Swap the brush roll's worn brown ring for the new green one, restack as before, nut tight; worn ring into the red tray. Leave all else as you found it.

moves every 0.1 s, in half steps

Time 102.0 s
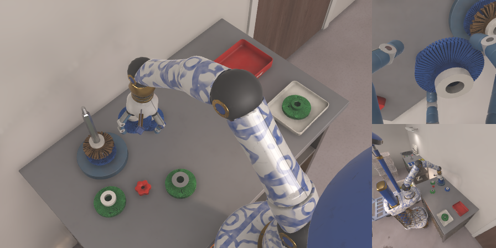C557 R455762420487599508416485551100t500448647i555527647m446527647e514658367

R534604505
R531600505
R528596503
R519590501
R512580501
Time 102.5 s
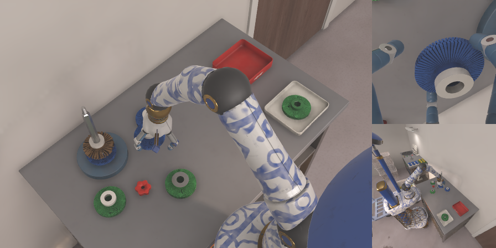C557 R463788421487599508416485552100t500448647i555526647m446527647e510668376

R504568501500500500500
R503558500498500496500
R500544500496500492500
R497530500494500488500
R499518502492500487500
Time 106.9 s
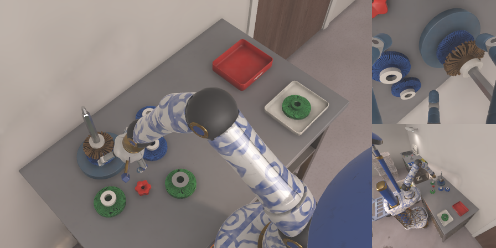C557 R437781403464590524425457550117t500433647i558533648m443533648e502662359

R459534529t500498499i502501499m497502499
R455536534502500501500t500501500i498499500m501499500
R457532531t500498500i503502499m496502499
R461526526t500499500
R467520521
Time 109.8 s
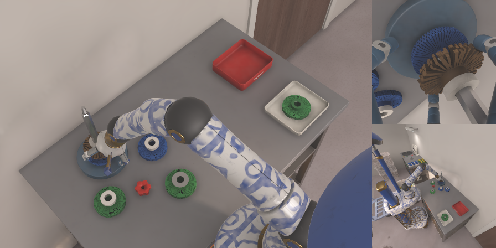C557 R422792414464590525425456550109t500440647i556532647m445531647e492677366

Ri487493501
hold
hold
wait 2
R503498500
R502490501
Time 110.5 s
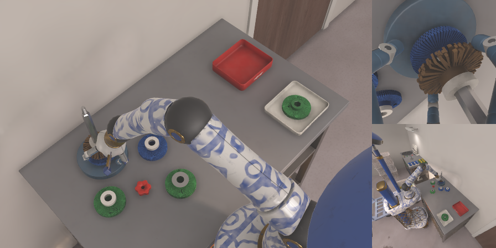C557 R422791414464590525426456550102t500447647i555530647m445530647e492677366

R500470500
R501448498
R503430500m512496500
R503424500500498500500
R503418500
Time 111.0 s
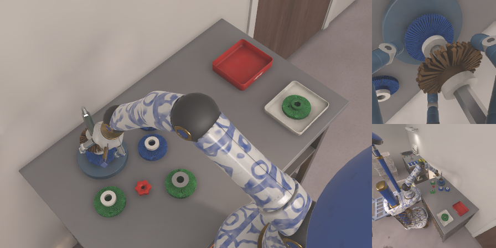C557 R421778414464590524425456550102t500447647i555528647m445528647e496670363

R503420500
R500424500498500496500
R500430500494500491500
R500444500489500482500
R499458502482500474500
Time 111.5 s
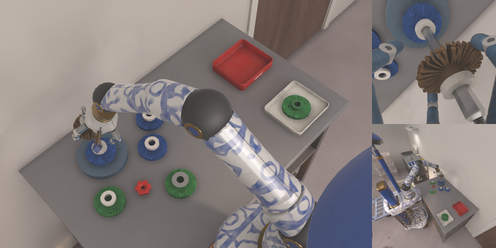C557 R422760414470593520422464551101t500447647i555528647m446528647e500664360

R499470502478500469500
R498476503479500467500
R498478503479500467500
R496482502480500470500
R499484502487500478500
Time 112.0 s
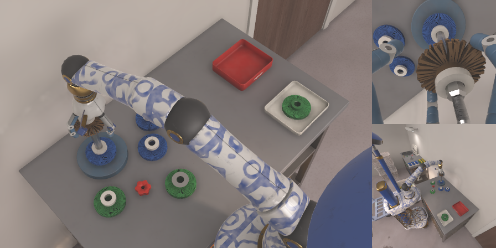C557 R421753414498600501416497555101t500447647i555528647m446527647e490682368

R500486500
R503482500504500505500
R504480498510500517500
R505472496513500519500
R505466496511500516500
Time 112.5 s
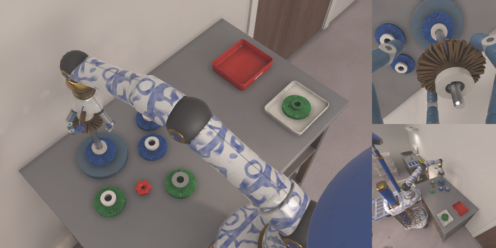C557 R422748414493600505416492554101t500447647i555527647m446527647e493676365

R504460498507500510500
R503452500
R501448498
R500448500
R500460500
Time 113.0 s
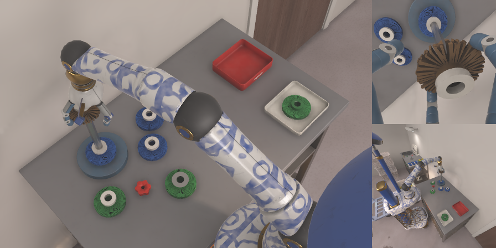C557 R422736414488599508417486554100t500447647i555527647m446527647e496670363

R500474500
R500486500
hold
hold
hold
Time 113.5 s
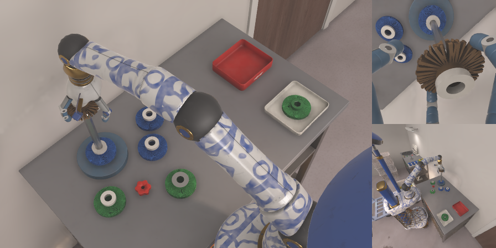C557 R422733414489599508417486554100t500447647i555527647m446527647e496670363

R512500501500496500500
R526500502500490500500
R554498505500482500500
R580498507500472500500
R596500511500466500500
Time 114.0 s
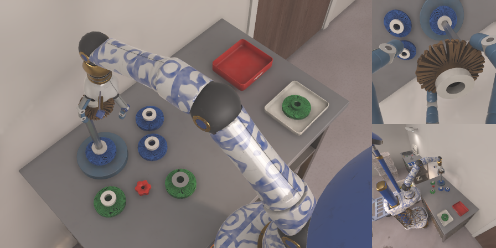C557 R435733415487599506409486539100t500447647i555527647m446527647e505661362

R601506518498462499500
R597520534498460499500
R586532551498460499500
R577544567498462499500
R573550573498462499500
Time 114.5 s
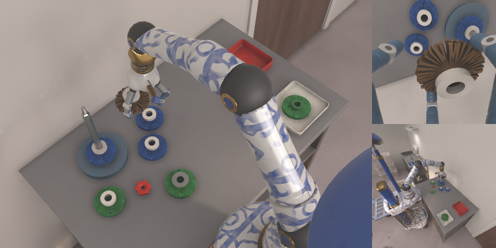C557 R458741427486599500401486505100t500447647i555527647m446527647e519656368

R572554578500462500500
R571554579500462500500
R569554578501462498500
R567554577501462498500
R569554575502462501500
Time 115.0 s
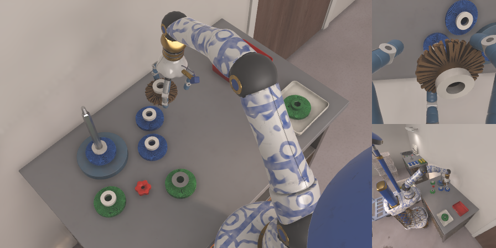C557 R477756448487599495406486470100t500447647i555527647m446527647e525667384

R567554577502462501500
R567556577500462500500
R564554575500464500500
R559550568502466501500
R552544561503470500500
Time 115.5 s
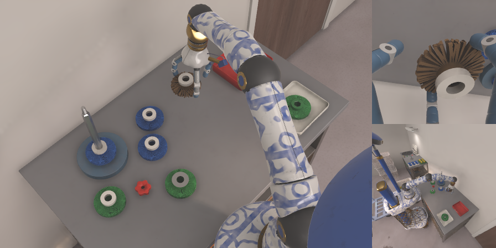C557 R494770468489599491421485440100t500447647i555527647m446527647e531686400

R537532544503478500500
R520518527503486500500
R509506512
R502502501500500500500
hold
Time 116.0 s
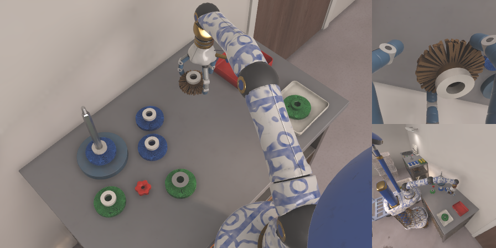C557 R498774473490599490427486433100t500447647i555527647m446527647e532696404

hold
hold
hold
R500496500
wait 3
B500498500
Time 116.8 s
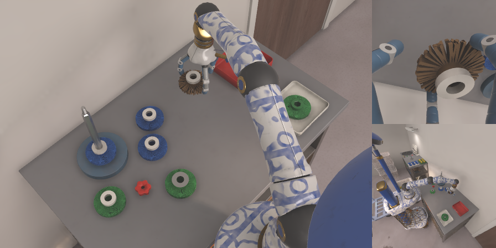C557 R498773473490599490427486433100t500447647i555527647m446527647e532696404

B500491500
B499482499
B499473499
B499464498
B499457498
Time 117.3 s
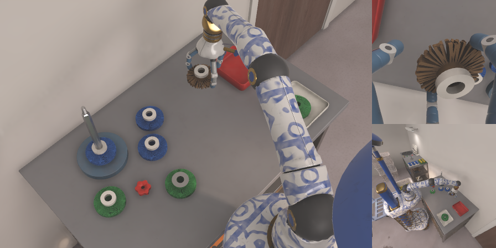C557 R506773480490599491426486434100t500447647i555527647m446527647e541696412

B498452498
B498449498
B498447498
B498448498
B498449498
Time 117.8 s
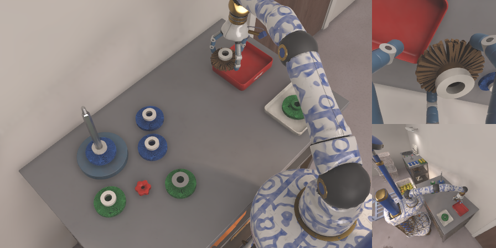C557 R528773499490599491426486434100t500447647i555527647m446527647e562696430

B498454498
B498460499
B499468499
B499477499
B499486499
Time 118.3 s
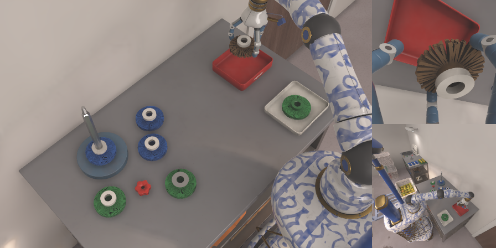C557 R543773512490599490426486435100t500447647i555527647m446527647e577696443

hold
hold
hold
hold
hold
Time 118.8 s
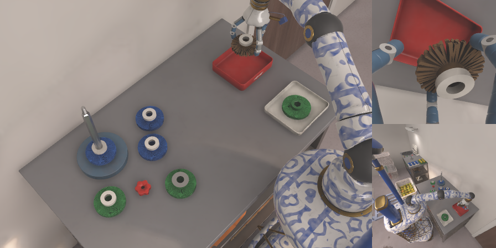C557 R544773513490599491426486435100t500447647i555527647m446527647e578696444

hold
R497508498
R494520498500498500500
R487538498500496500500
R481556496500494500500
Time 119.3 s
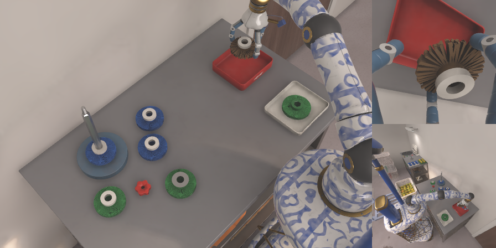C557 R543778513490599490426486434100t500447647i555527647m446527647e577698444

R479568495500494500500
R484572495500494500500
R491570498
R498566499503500500500
R498554499505500496500
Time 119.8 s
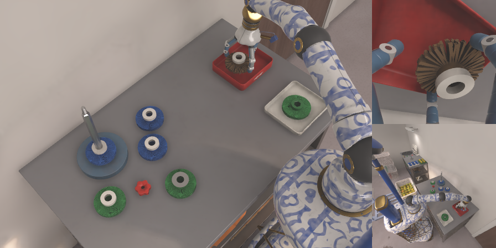C557 R540796512491599490429486431100t500447647i555527647m446527647e574709446

R498542499509500492500
R498528499511500488500
R498516499513500489500
R498508499510500493500
R498504499506500495500
